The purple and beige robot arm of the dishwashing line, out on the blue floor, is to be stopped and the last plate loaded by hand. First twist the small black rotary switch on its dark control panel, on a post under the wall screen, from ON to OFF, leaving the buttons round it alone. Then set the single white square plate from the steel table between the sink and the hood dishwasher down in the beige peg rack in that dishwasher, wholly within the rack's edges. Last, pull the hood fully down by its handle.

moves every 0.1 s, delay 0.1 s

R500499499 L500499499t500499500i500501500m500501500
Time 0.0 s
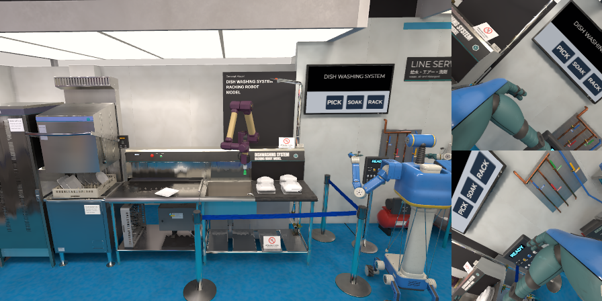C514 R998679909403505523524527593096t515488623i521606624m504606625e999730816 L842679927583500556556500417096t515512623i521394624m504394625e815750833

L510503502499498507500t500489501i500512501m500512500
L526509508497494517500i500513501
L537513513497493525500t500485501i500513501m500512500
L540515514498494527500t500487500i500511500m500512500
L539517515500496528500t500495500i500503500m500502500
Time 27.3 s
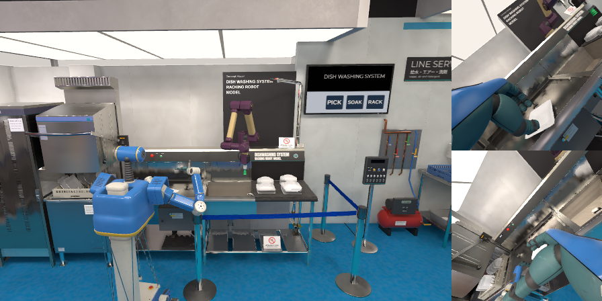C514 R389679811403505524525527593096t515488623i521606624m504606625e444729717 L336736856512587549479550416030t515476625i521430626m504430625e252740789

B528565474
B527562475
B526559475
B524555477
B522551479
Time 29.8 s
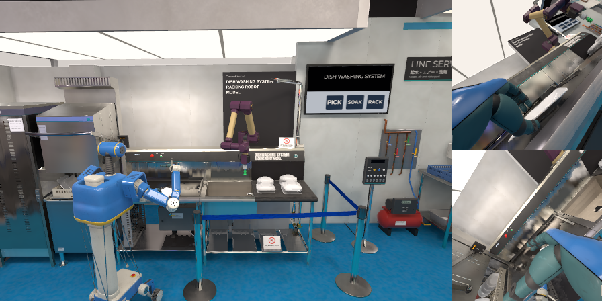C514 R355679834409505541540527587096t515488623i521606624m504606625e390730734 L319780903536563569470578445030t515476625i521430626m504430625e216755824

L510503520
L508499516
L505499511
L502499507
L501498504
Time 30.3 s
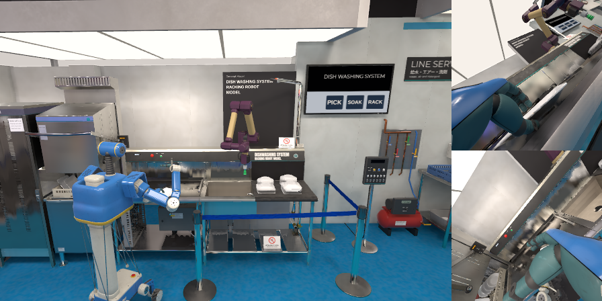C514 R355679834409505540540527587096t515488623i521606624m504606625e390729734 L323783912537562569470579446030t515476625i521430626m504430625e226751827

hold
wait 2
Lt500494500i500507500m500505500
hold
Lt500499499i500507499m500505500
Lt500501499i500507499m500505500
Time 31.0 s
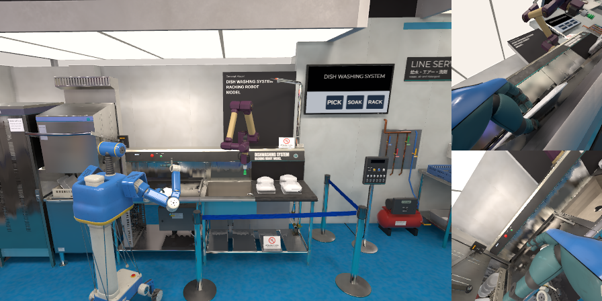C514 R355679834409505540540527587096t515488623i521606624m504606625e390729734 L324783912537562569470579446024t515473625i521435626m504434625e227751827

Li500506500m500505500
Lm500505500
Li500505500m500505500
Li500506500m500505500
Li500506500m500505500
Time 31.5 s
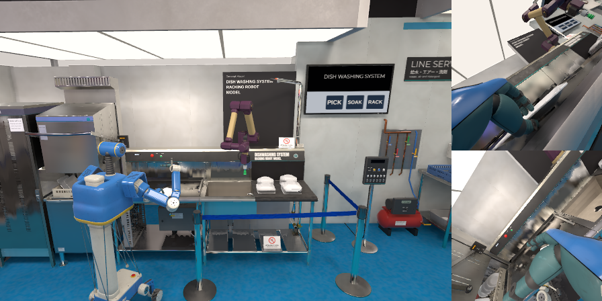C514 R355679834409505540540527587096t515488623i521606624m504606625e390729734 L324783912537562569470579446018t515475624i521443626m504441625e227751827

Li500505500m500505500
Lm500505500
Lt501495499i500504498m500501499
Lt502484496i499510495m500503497
Lt503472491i499516492m501506496
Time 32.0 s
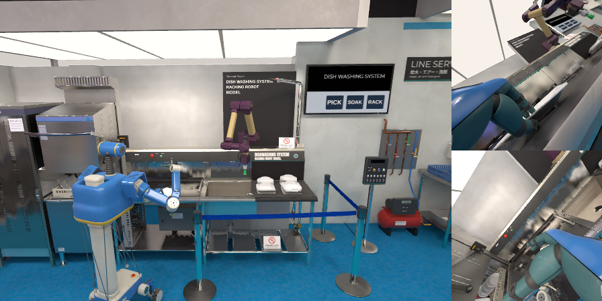C514 R355679834409505540540527587096t515488623i521606624m504606625e390729734 L324783912537562569470579446010t515474624i521450625m504448625e227751827

Lt504468487i498518490m501509495
Lt503472488i499518490
L499493499502500499500t503471487i498523488m500507497
L498484499506500497500t503471487
L498477499509499495500i497523487
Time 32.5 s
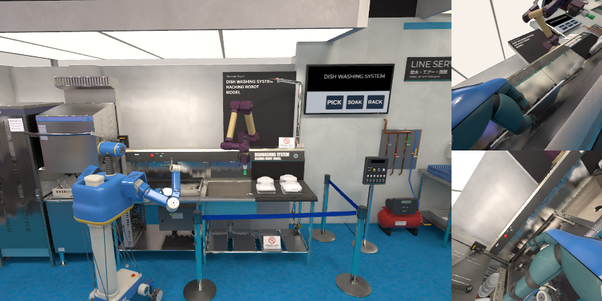C514 R355679834409505540540527587096t515488623i521606624m504606625e390729734 L324782912538561570471579447000t516466623i521453624m505453622e227751827

L497472499510499494500
L495468501510499495500
L491464504509498496500
L489461508509496496500m501508495e494494508
L486459510508494496500e494493509
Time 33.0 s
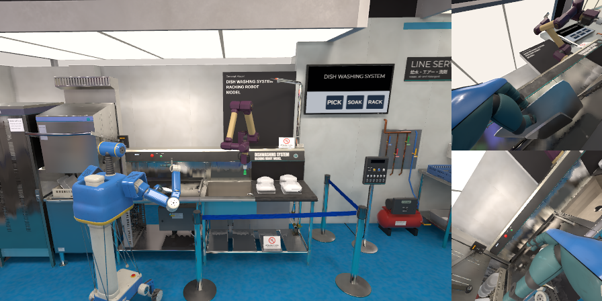C514 R355679834409505540540527587096t515488623i521606624m504606625e390729734 L322767914540545580479589460000t515465623i521454624m504451624e224750829

L485458511507494496500
L484458511507494497500
L486462509506495497500t505471487m499510494
L489469507505496497500
L492478505504497498500
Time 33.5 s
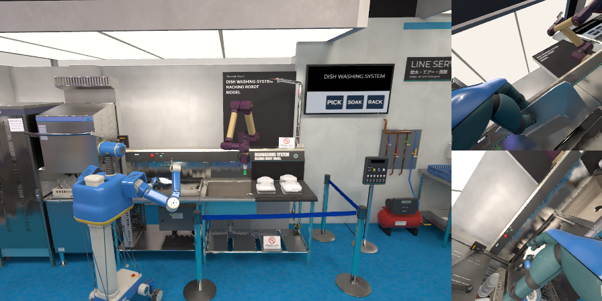C514 R355679834409505540540527587096t515488623i521606624m504606625e390730734 L315746920534533588488594469000t515465623i521455624m505451624e220747832

L494486503503498499500
hold
L498497499
hold
hold
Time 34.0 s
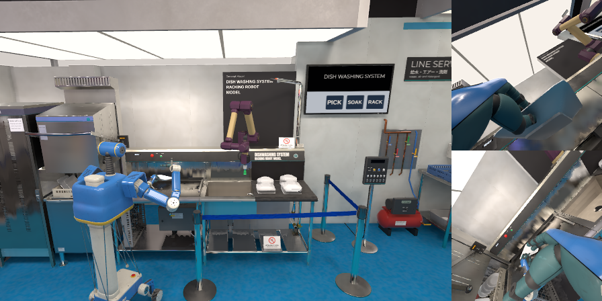C514 R355679834409505540540527587096t515488623i521606624m504606625e390730734 L312740922532529590490596472000t515465623i521454624m502452623e220747833

B499503502
B496511507
B492522514
L493497500 B487533523
B483542530
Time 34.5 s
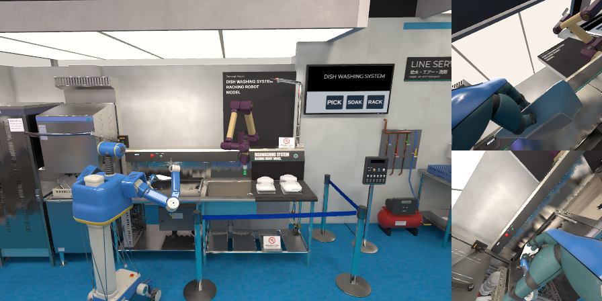C514 R351680836408504538538528588096t515488623i521606624m504606625e385729737 L306741922529530591490596472000t515465623i521454624m502452623e212747832

Li497523486m503510493 B479550535
B476557539
L497497498501500499500 B475559542
B474560543
B474558543
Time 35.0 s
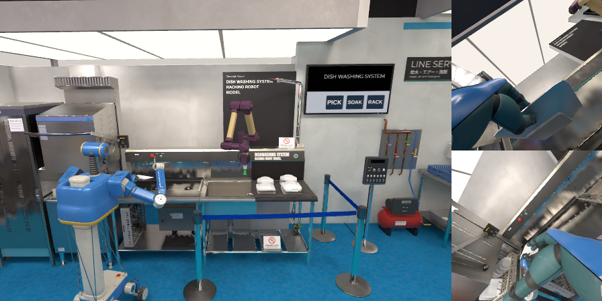C514 R304679845403505526526527593096t515488623i521606624m504606625e355729751 L248741925517529594495596471000t515465623i521454624m503452623e170747822

B476555540
B478550537
L503497498 B482543531
B486534525
B490525517
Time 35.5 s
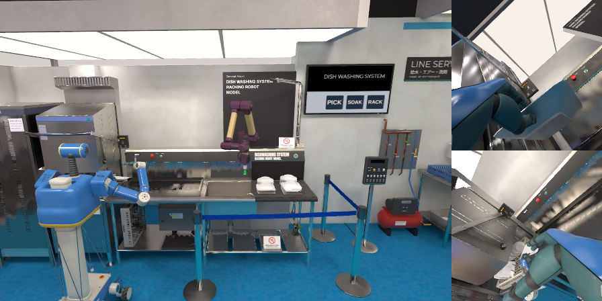C514 R257678846401506512513527595096t515488623i521606624m504606625e321730761 L190740917504529596499596471000t515465623i521454624m503452623e129747806

B495514510
B499507503
B500510500
B500522499
B500535500
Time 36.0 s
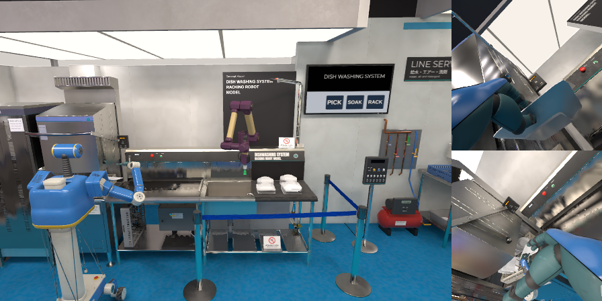C514 R246679846400505508509528596096t515488623i521606624m504606625e311730762 L177740915500529596499596471000t515465623i521454624m503452623e118746801

Lt504472488m502511493 B500547500
B500555500
B500561500
B500564500
B500564500
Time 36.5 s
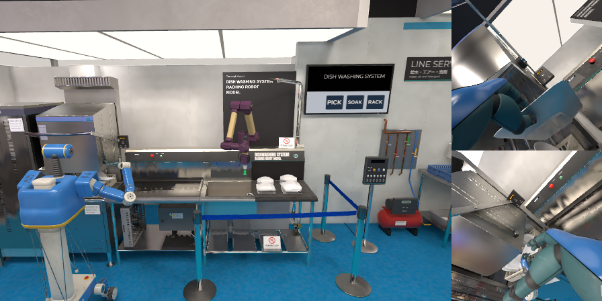C514 R219679846400505508509527596096t515488623i521606624m504606625e286729763 L150740915500529596500596471000t515466623i521454624m504452623e091747801

B500562500
B500558500
B500552500
B500544500
B500534501
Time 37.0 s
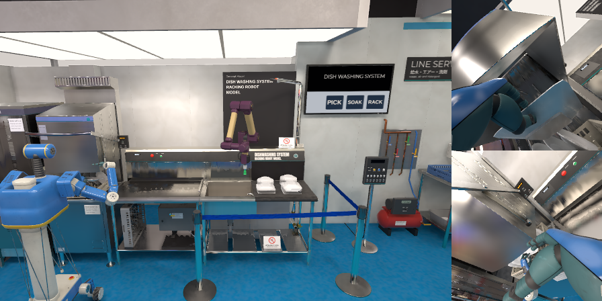C514 R186679846400505508510527596096t515488623i521606624m504606625e253730763 L117740915500529596500596471000t515466623i521454624m504452623e060747801

B500523501
B500511500
hold
hold
hold
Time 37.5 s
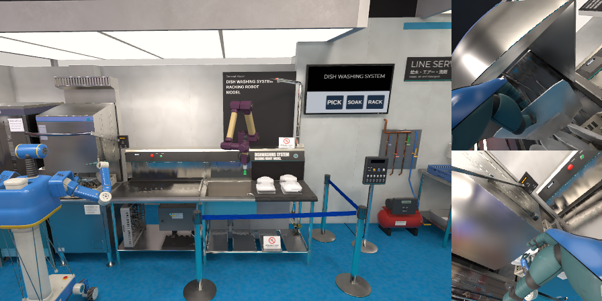C514 R175678847401506508510527596096t515488623i521606624m504606625e242730763 L106741915500529596500596471000t515466623i521454624m504452623e049746801

hold
hold
L496501500494498498500 B500500500
L497503502488497497500
L499504502486497497500
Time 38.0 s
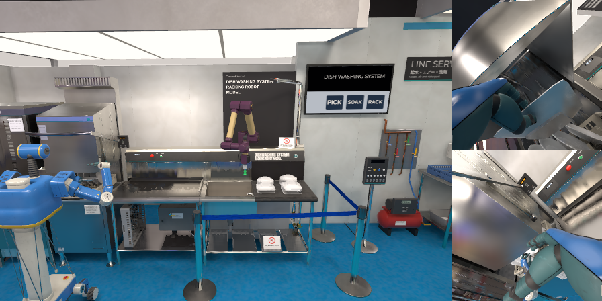C514 R177679847400505508509527596096t515488623i521606624m504606625e242730763 L107741916499532595501595468000t515466623i521454624m504452623e050747801

L500504502486497497500
L500504504485497498500t505472488i497524486m501512492
L499503506485497498500
L498502510486498498500
L499501513486499499500
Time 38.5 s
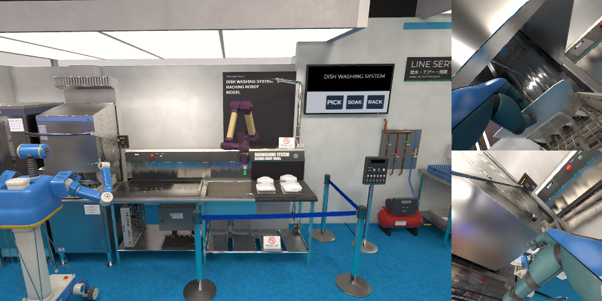C514 R177679847400505508509527596096t515488623i521606624m504606625e242730763 L107746918497557582508582443000t515466623i521455624m505452623e054746802

L499499516487499500500m500511493
L499498516489500500500
L499497516491500500500
L499497516492500500500
L499498515495500500500
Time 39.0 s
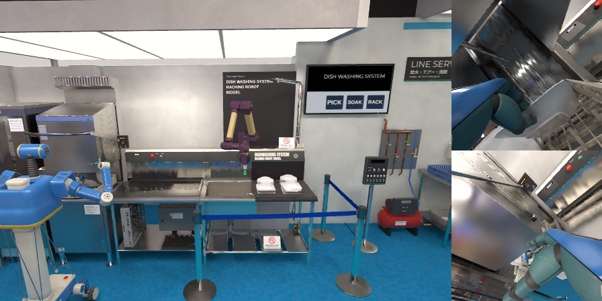C514 R177679847400505508509527596096t515488623i521606624m504606625e242730763 L107747926496574567509567426000t515466623i521455624m504453623e059738810

L499501513498500499500
L499503512499500499500
L499504512498500500500
L499503509498500500500
L499502506499500500500
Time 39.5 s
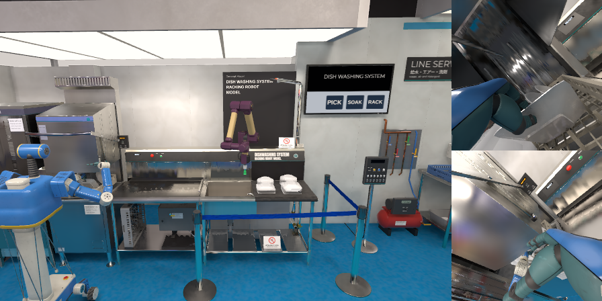C514 R177679846400505508509527596096t515488623i521606624m504606625e242730763 L107749933496580560509560421000t515467623i521455624m504453623e064731815

L498502504500500500500
hold
L498500501501500500500
hold
hold
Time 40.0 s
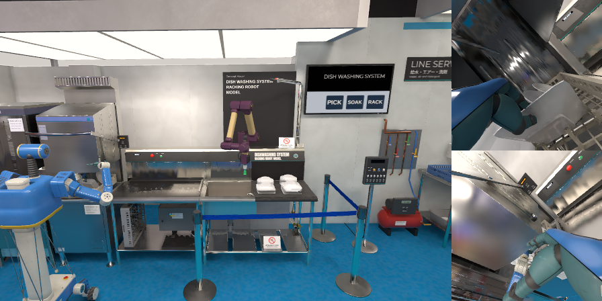C514 R177679846400505508509527596096t515488623i521606624m504606625e242730763 L108750935497582558510558419000t515467623i521455624m504453623e066728816

hold
Lt503485495i498512494m501506496
Lt500501500i500501500m500501500
Lt500502500i500498501m500498500
Lt500504500i500497501m500496500
Lt500509500i500487500m499487501
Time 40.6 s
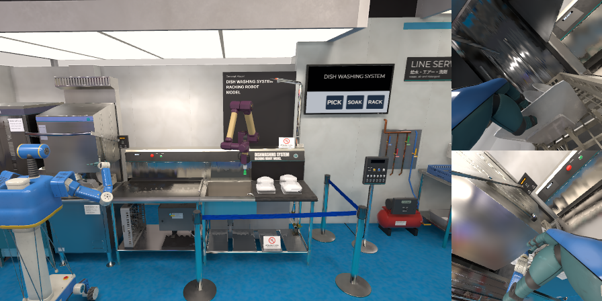C514 R177679846400505508509527596096t515488623i521606624m504606625e242730763 L107750936496581558509558419001t515469623i521453625m504452624e066728816

Lt500516501i500477500m499483501
L499499498500500500500t500512501i499477500m499485501
Lt500502501i499486500m500489501
Lt500495500i500496500
hold
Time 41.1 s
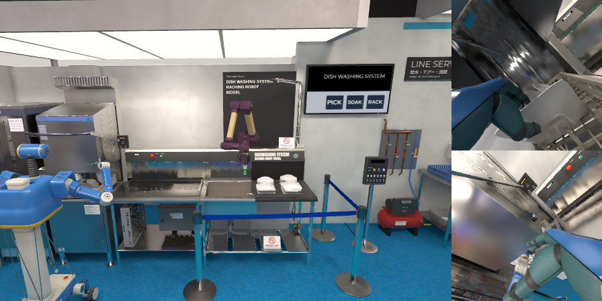C514 R177679846400505508509527596096t515488623i521606624m504606625e242730763 L107751936496581558509558419036t515482624i521429625m504433625e066729816

L498494495504503500500e491503500
L498486489510507502500
L497483478514507502500
R498498498 L497486467516505501500
L498489458517503501500
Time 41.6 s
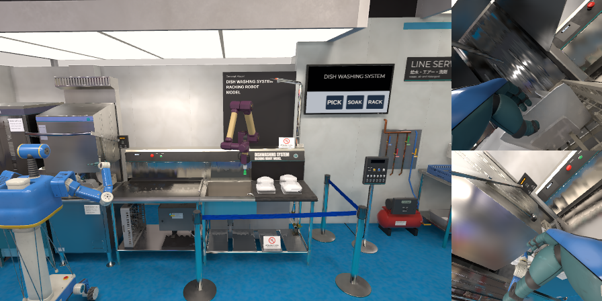C514 R177679847400505508509527596096t515488623i521606624m504606625e242729763 L107747932499574568502568426032t515477624i521429625m504430625e058734813

L499491453516501500500e479533469
L500490450513500500500
L502488448510500500500
L502486447507500500500
L502485447506500500500e488517474
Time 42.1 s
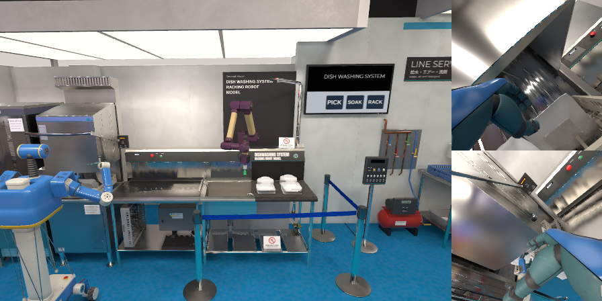C514 R177679847400505508509527596096t515488623i521606624m504606625e242730763 L108741908501554584500584446032t515477624i521429625m504430625e047750796

L502486452505500500500e490513478
L501489462504499500500e494510482
L501492473
L500495485501500500500
L500497493501500500500
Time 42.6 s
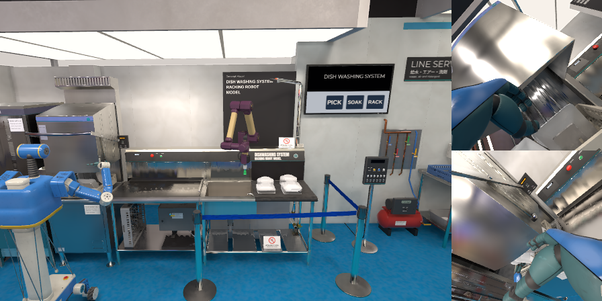C514 R177679846400505508509527596096t515488623i521606624m504606625e242730763 L109735886500548588500588452032t515477624i521429625m504430625e043757785

hold
hold
hold
R512498496500504500500 L503478489500501500500t500512500i500488500m500487500
R525498494500508500500 L507458479500502500500t500519500i500481500m500481500e502494511
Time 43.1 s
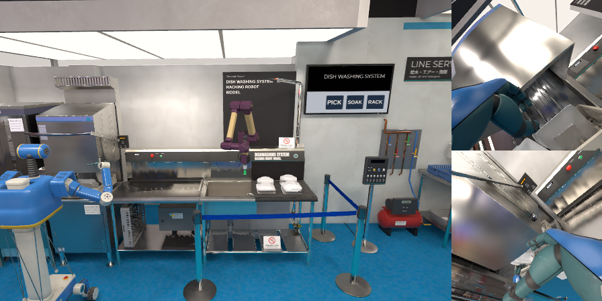C514 R177679846400505509510527596096t515488623i521606624m504606625e242730763 L110734884500547588500588453032t515477624i521429625m504430625e043758784

R533499493500509500500 L510448474500503500500m500483500e505491516
R532499493500509500500 L511449474499503500500i500491500e509490518
R525499495500507500500 L510449475499503500500e513489520
R518498496500505500500 L509450476500502500500e516487522
R511498498500503500500 L509450476500502500500e520485524
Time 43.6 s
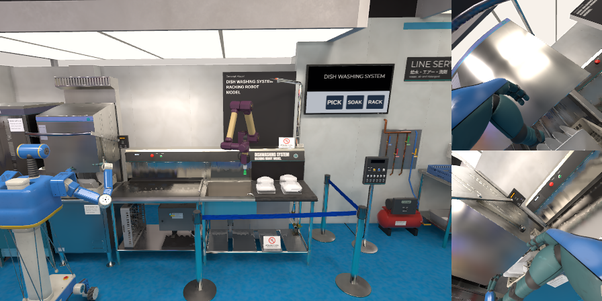C514 R193679845403505523524528593096t515488623i521606624m504606625e244731754 L116708871505548588497588452069t515495624i521411626m504411625e046754792

R504498498500502500500 L509450475500502500500e524482525
L509449475500503500500e527479526
R499498498 L510449475500503499500e523469532
L510449474499503500500e521460536
L509450475499502500500e519452536
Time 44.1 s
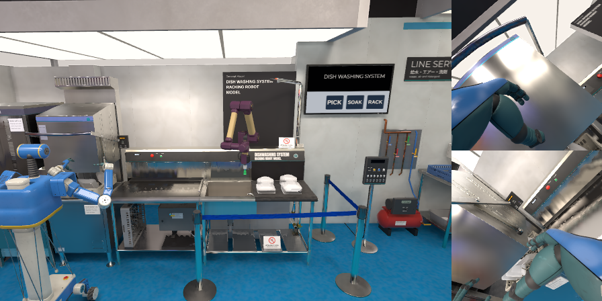C514 R196679844404505526526528592096t515488623i521606624m504606625e244731752 L122682859509549587495587452070t515496624i521411626m504411625e058743806

L509450475500502500500e521449532
L509450475500502500500e527451525
L509449475500502500500e533454519
L509448477500502500500e535453514
L509448480500502500500e532453510
